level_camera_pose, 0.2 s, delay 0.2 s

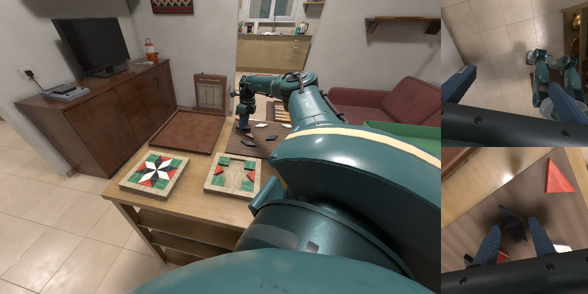R 117 432 690, -1 100 1, 55 0 83, 43. L -436 89 -244, 0 100 0, 64 0 77, 110. Base. Head -50 40. Camera 468, 0 64 77, 100 0 0
R529608422499600501555500583043 L391522189500600500564500577110 B500500500 E500500

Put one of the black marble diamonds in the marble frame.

R529610422499600501555500584037
